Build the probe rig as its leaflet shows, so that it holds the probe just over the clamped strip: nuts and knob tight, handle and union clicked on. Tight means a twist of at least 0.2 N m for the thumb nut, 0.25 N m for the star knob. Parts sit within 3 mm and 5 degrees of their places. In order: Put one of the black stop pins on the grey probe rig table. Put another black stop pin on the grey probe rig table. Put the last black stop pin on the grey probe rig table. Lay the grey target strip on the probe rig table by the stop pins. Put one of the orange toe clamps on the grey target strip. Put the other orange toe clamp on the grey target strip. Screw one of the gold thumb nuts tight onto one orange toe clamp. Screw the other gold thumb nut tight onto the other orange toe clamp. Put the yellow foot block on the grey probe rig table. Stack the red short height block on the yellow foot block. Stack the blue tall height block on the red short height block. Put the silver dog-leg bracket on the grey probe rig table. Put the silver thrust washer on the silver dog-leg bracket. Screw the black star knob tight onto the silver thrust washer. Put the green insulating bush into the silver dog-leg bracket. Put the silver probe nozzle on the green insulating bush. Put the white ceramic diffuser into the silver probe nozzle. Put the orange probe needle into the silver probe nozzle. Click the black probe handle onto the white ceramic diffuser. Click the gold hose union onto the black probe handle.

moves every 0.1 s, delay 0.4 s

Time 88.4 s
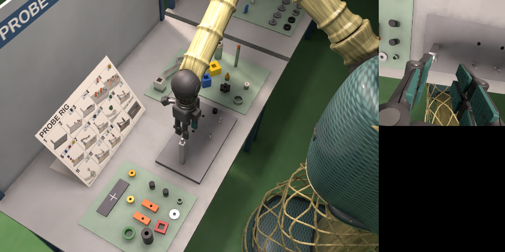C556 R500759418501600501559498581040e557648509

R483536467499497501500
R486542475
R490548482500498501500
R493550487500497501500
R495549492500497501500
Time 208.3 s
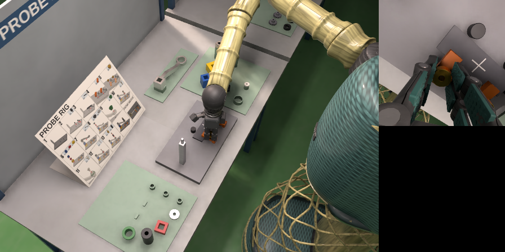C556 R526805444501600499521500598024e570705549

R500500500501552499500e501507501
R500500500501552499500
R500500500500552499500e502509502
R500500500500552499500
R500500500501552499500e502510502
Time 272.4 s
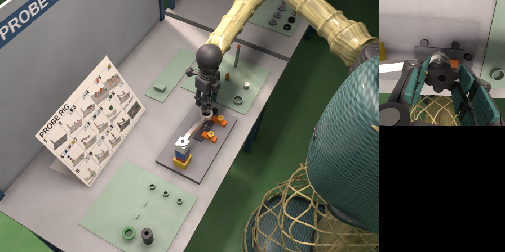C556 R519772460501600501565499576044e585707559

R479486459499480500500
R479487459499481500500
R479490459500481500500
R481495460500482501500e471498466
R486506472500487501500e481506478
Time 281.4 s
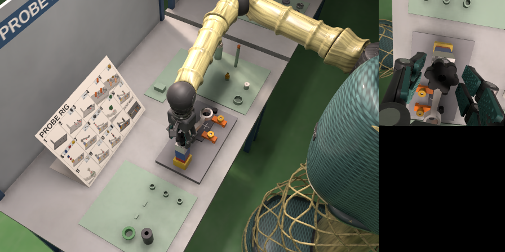C556 R497768417501600501421500561058e548706526

hold
hold
R501500500500510500500
R501500500500530500500
R501500500500546500500
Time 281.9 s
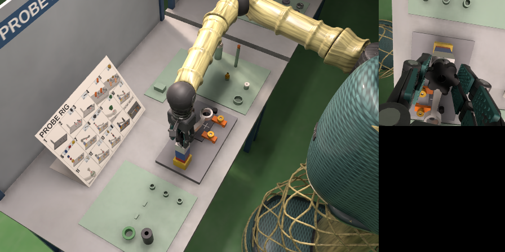C556 R497768417501600501421500561044e548706526

R501500500501552500500e500498500
R501500500501553500500
R501500500501554500500e500498500
R501500500501553500500
R501500500501553499500e500498500
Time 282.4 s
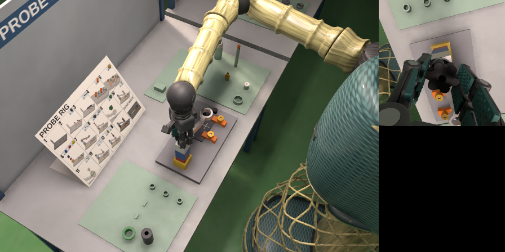C556 R497768417501600501458500591044e548705526

R500500500501553499500
R501500500501553499500e500498500
R500500500501553499500
R500500500501553499500e499499499
R500500500501553499500
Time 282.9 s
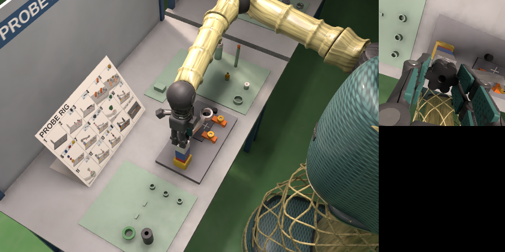C556 R497768417501600500552500585044e549704526

R500500500501552499500
R501500500501552499500e499497498
R501500500500553499500
R501500500500553499500
R501500500500553498500e499497498
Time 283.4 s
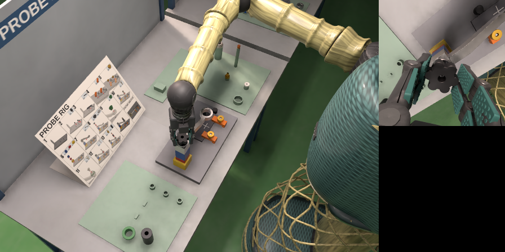C556 R497769417500600499600500504044e549703526

R500500500500553499500
R500500500500553499500e500496499
R501500500500552499500
R501500500500552499500e500499500
R501500500500552499500
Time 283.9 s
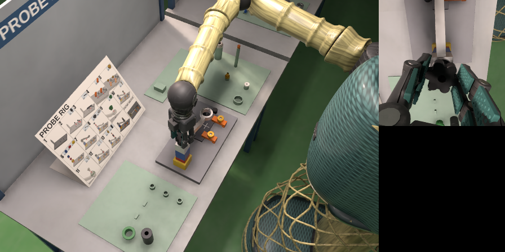C556 R497769417500600500559500419044e549700526

R501500500500553499500
R501500500500553499500e500496499
R501500500500553500500
R501500500500552500500e500497499
R501500500500553500500
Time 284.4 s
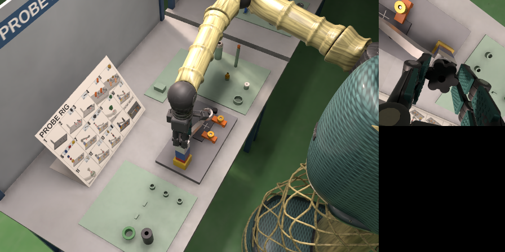C556 R497769417500600500466500406044e549698525

R501500500500553500500e500496499
R501500500500549500500
R501500500500531500500
hold
hold
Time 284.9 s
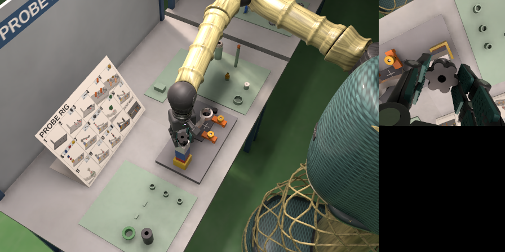C556 R497769417500600501401500486044e549695525

R501500500500500499500
hold
hold
R501500500500500500514
hold
hold
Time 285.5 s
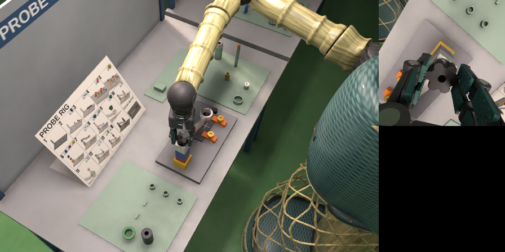C556 R497769417500600501401500514044e549694525

hold
R499500499500496499500
R500500499500478500500e499506500
R500500500500458500500
R500500500500449500500
R500499500500448500500e500505501
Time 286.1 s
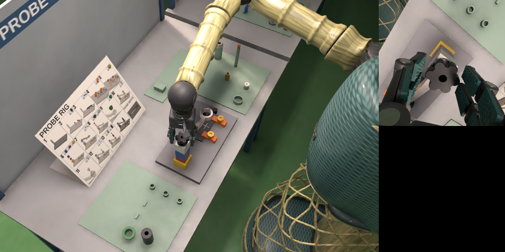C556 R498769417500600501401500514058e549694525

R500499499500448500500
R500500500499447500500
R500500500499447500500e501508503
R501500500500447500500
R500500499500448500500
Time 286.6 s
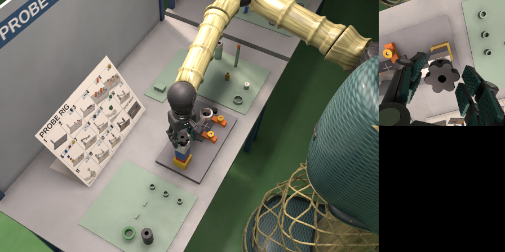C556 R497769417500600501416501446058e549696525

R500499499500448500500e500504501
R500500500499448500500
R500500500499447500500
R500500500500447500500e500505501
R500500499500448500500
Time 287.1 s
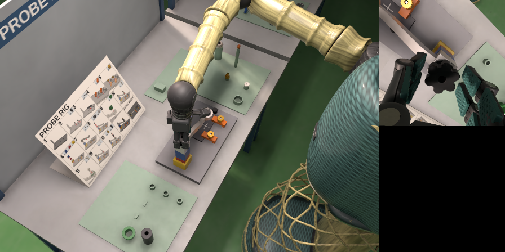C556 R497769417501600500498500400058e549699525

R500500499500448500500
R500500500499447500500e500505501
R501500500499447500500
R500500500500448500500e500505501
R500500500500448500500
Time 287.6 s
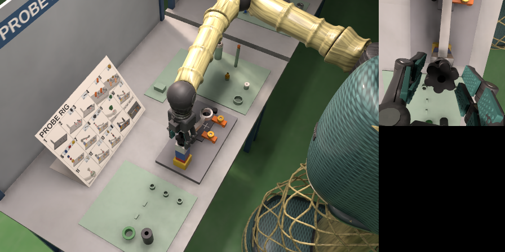C556 R497769417501600500582499442058e549701526

R500500499500447500500
R500499500500447500500e499503499
R500500500499448500500
R500501500499448500500
R500500500500447500500e500502500
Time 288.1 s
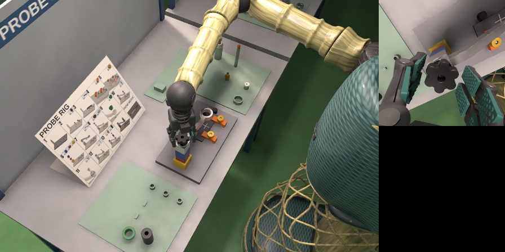C556 R497769417501600500593499536058e548703526

R501499499500447500500
R500500499500448500500e500505501
R500499500499448500500
R500500500499447500500
R500500500500448500500e500501500
